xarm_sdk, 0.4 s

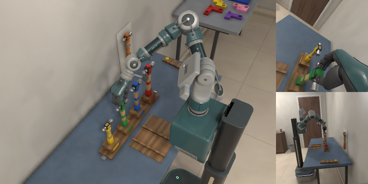R 454 -9 266, 2 4 -100, 18 98 4, 19, tips 15 29 124, 23 62 125, 6 64 125, -10 43 56, -22 42 51. Base. Camera -132 639 1304, 40 -54 -74, -83 -55 -4
arm.set_servo_cartesian([454.2, -9.0, 266.4, 177.7, 0.6, 169.6])
arm.set_gripper_position(170)
arm.move_thumb(15.0, 29.0, 124.0)
arm.move_index(23.5, 62.3, 124.8)
arm.move_middle(5.7, 64.2, 125.1)
arm.move_ring(-10.3, 43.1, 55.6)
arm.move_little(-22.0, 42.0, 50.8)
base.move(0.0, 0.0, 0.0)

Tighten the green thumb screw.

arm.set_servo_cartesian([455.8, -10.0, 266.4, 178.1, 0.7, 191.5])
arm.set_gripper_position(221)
arm.move_thumb(15.0, 27.0, 124.0)
arm.move_index(23.1, 66.2, 124.8)
arm.move_middle(5.6, 68.2, 125.0)
arm.move_ring(-10.7, 42.6, 55.9)
arm.move_little(-21.5, 41.8, 51.4)
base.move(0.0, -0.1, 0.0)
